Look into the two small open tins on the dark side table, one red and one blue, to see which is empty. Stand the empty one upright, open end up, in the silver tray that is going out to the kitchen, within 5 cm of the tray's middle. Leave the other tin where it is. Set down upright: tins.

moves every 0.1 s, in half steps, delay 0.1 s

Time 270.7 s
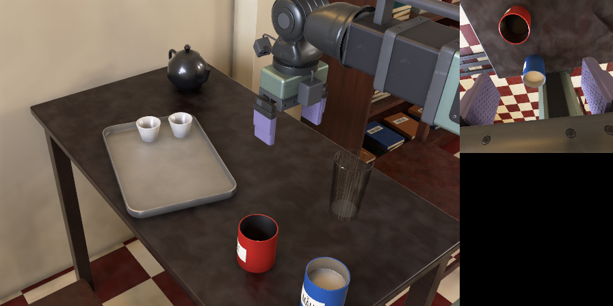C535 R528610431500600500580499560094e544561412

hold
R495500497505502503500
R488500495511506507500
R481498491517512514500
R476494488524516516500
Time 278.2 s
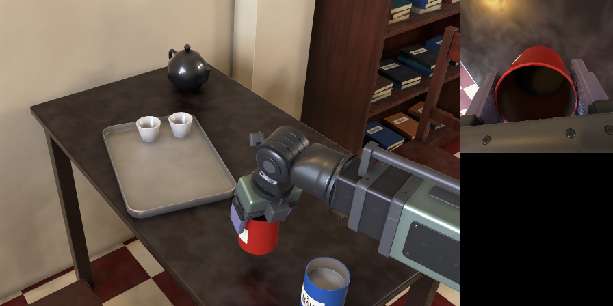C535 R517654424487595529592500539072e543607394

R471500542500496500500
R456500563500494500500
R446500579500492500500
R442500586500492500500
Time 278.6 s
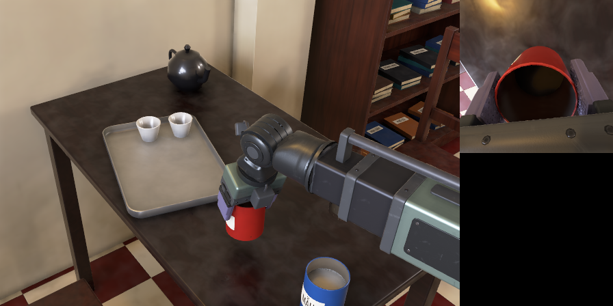C535 R508654437486595528590500543072e533607407

R442500586500492500500
R440498585500492500500
R440498587501492502500
R442500586502492501500
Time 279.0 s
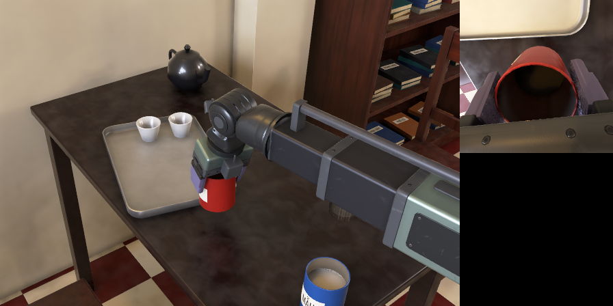C535 R494653457485595527587501549072e520607426

R442500586502492499500
R440500587500492500500
R440498587501492502500
R442500584501492502500
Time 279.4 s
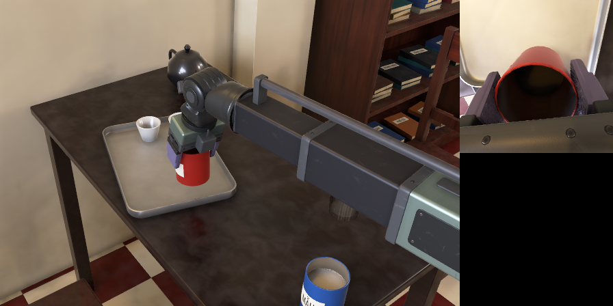C535 R481654476483595526584500554072e507607445

R442500584500492500500
R446500579502492499500
R453500568502492501500
R467498550
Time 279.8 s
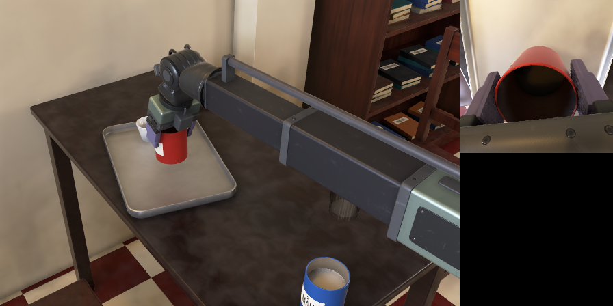C535 R469654494481595525581500559072e495607463

R480500531500498500500
R491498513500498500500
R497500503
hold
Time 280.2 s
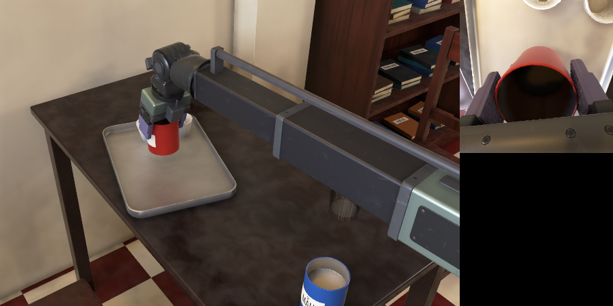C535 R466654498481595525580500560072e492607467

R499500498
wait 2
R500504500
R500518500e500518500
R500534500e500534500
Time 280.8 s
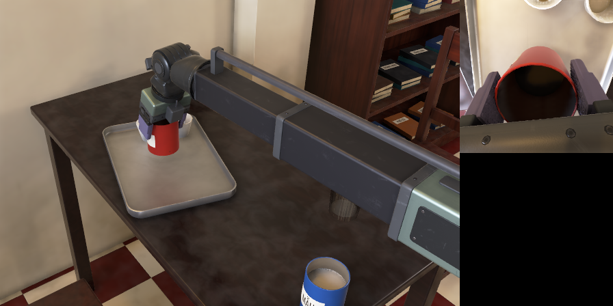C535 R466654498481595525580500560072e492609467

R500544500e500542500
R500542500e500544500
R500532500e500534500
R500514500e500516500
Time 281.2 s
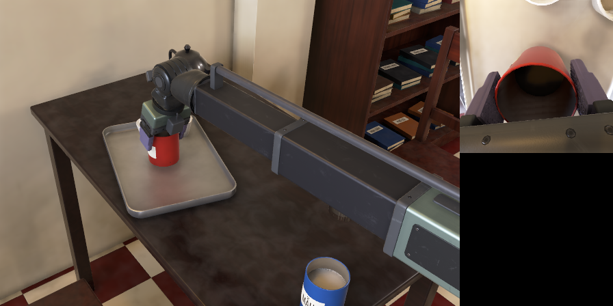C535 R466664498481595525580500560072e492618467

Re500504500
hold
hold
hold
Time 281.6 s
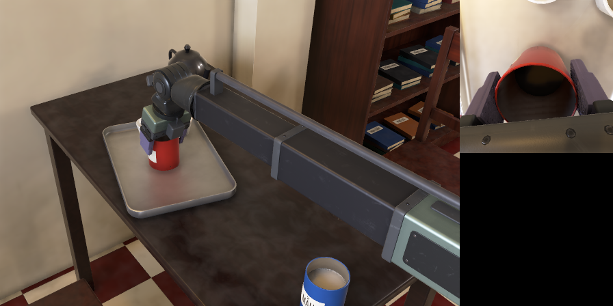C535 R466664498481595525580500560072e492618467

R500502500500500500522
hold
hold
hold
hold
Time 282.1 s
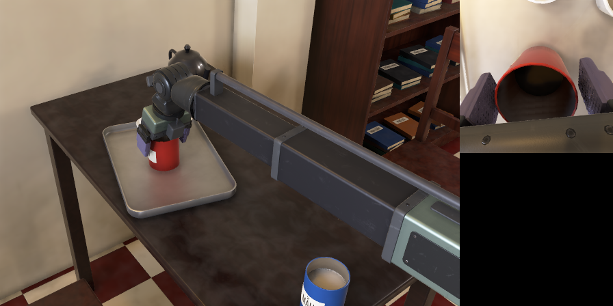C535 R466664498481595525580500560094e492618467

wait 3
R500496500
R500486500e502486499
R500470500e502472499
R500456500e501460498
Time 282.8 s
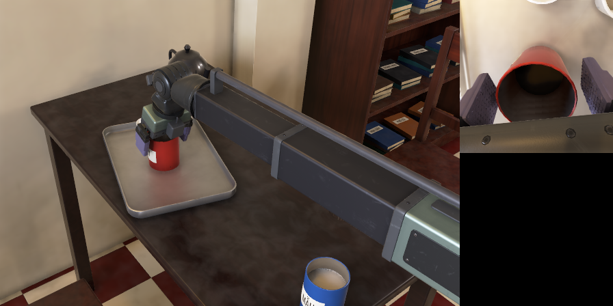C535 R466662498481595525580500560094e492615467

R500446500e503456495
R500442500e505456494
R500444500e503458497
R500448500e502458499
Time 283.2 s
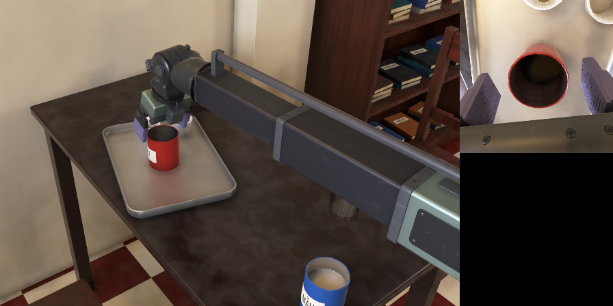C535 R466651498480594526580500560094e493605467

R500446500e502458499
R500446500e501458498
R500454500e498458501
R500468500e497468503
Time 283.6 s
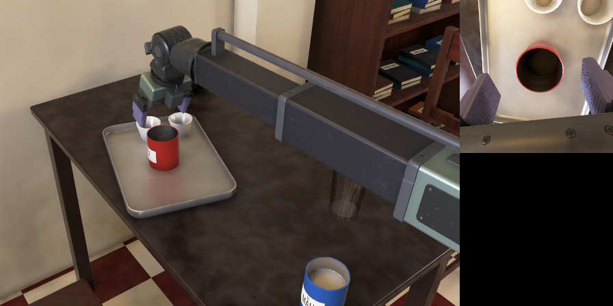C535 R466642498480595526580500560094e493595467

hold
hold
hold
hold
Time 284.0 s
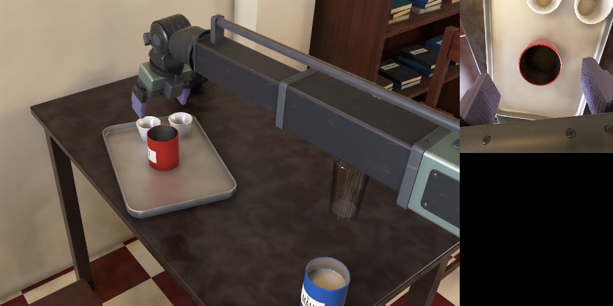C535 R466639498481595525580500560094e492593467

hold
hold
hold
hold
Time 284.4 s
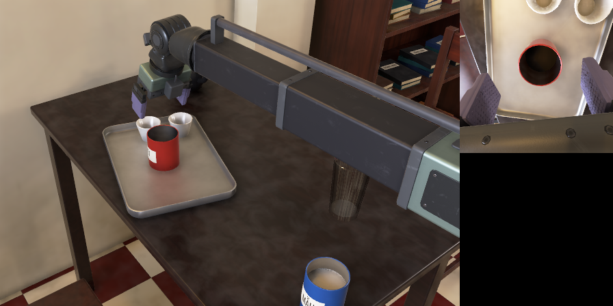C535 R466639498481595525580500560094e492593467

hold
hold
hold
hold
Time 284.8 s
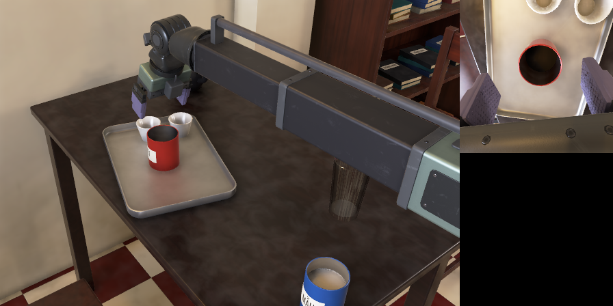C535 R466639498481595525580500560094e492593467

done
